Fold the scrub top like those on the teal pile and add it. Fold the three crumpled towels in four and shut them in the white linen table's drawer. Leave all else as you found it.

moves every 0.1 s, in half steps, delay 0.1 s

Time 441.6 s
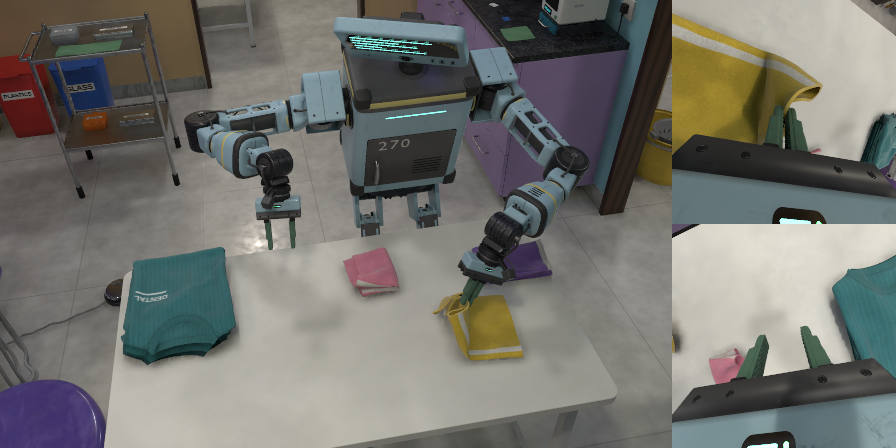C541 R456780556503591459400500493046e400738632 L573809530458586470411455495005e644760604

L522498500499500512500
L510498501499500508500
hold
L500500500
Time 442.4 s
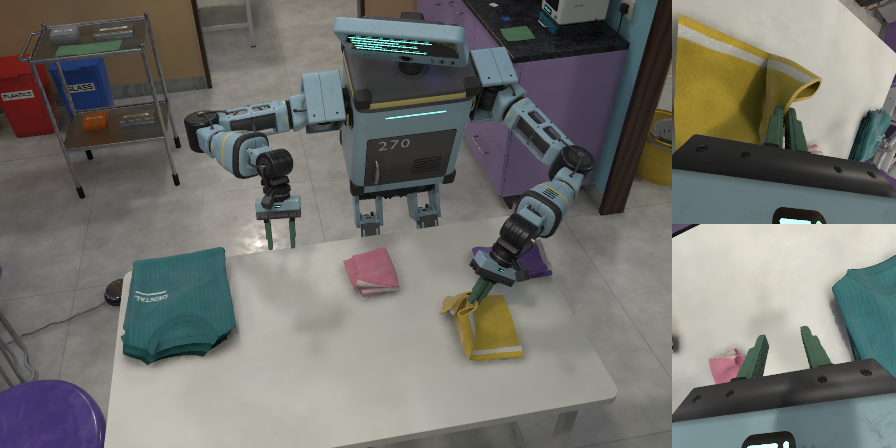C541 R456780556503591459400500493046e400739632 L577809530452582469415448495005e649763608

hold
L506504500500500504500
L516508501499500508500
L526514502499500514500
L532514501501500516500
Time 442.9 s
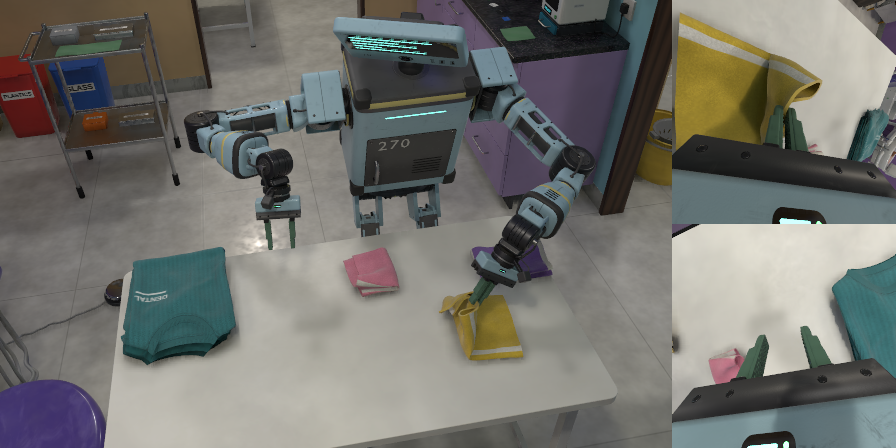C541 R456780556503591459400500493046e400739632 L578810530450581469416446495005e651764610

L536518501501500518500
L536516501498500520500
L536518501498500520500
L536520501501500518500
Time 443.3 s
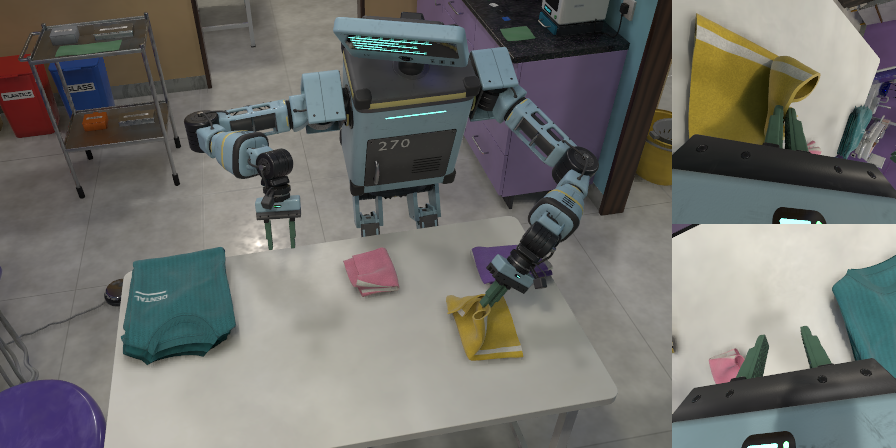C541 R456780556503591459400500493046e400739632 L585813531440574469424436496005e655769615

L532524501501500516500
L528528502499500516500
L528528502499500516500
L528530502499500514500
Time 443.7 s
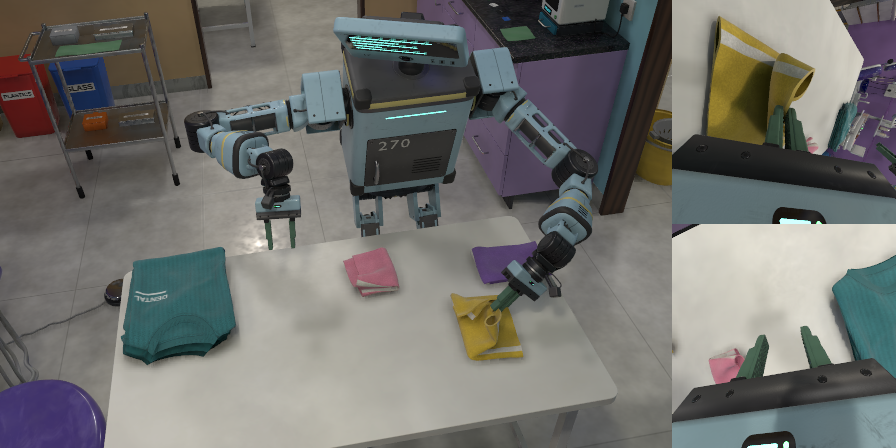C541 R456780556503591459400500493046e400739632 L592818531431565468432427496005e657775620

L526530500499500514500e497518512
L524530500501500514500
L522534502501500512500
L518536503499500510500
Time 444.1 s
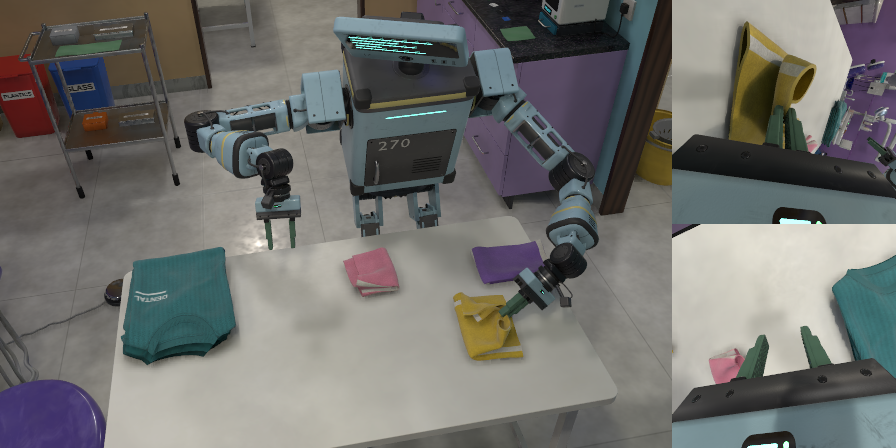C541 R456780556503591459400500493046e400738632 L598824531425558468440420497005e656779623

L514530501499498508500
L512520499500498506500
L506510500500500504500
hold
